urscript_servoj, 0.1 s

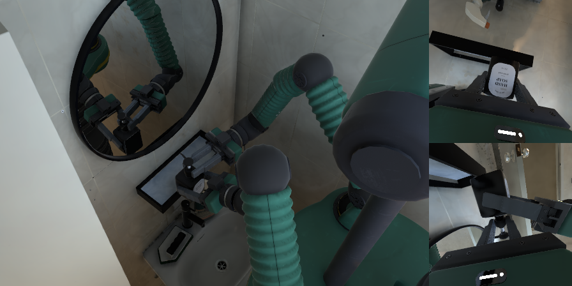R joints 17 47 5 113 85 86 -160, 493 -33 1337, 19 98 -3, -98 19 0, 28. L joints -35 33 15 136 -126 64 164, 493 -24 1277, 91 0 -42, 0 100 0, 65. Torso joints 941. Base. Camera 53 422 2218, 39 -50 -77, -78 -62 0
servoj([0.3015, 0.8241, 0.0809, 1.9719, 1.4878, 1.5041, -2.7974]) # right
rq_move(189) # right
servoj([-0.6086, 0.5825, 0.2614, 2.3729, -2.2067, 1.1230, 2.8670]) # left
rq_move(103) # left
set_torso([0.941])
set_base([0.000, 0.000, 0.0000])

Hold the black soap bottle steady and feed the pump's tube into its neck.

servoj([0.3100, 0.8609, 0.0909, 1.9586, 1.4926, 1.5249, -2.8229]) # right
rq_move(254) # right
servoj([-0.6089, 0.5817, 0.2619, 2.3764, -2.2066, 1.1284, 2.8727]) # left
rq_move(127) # left
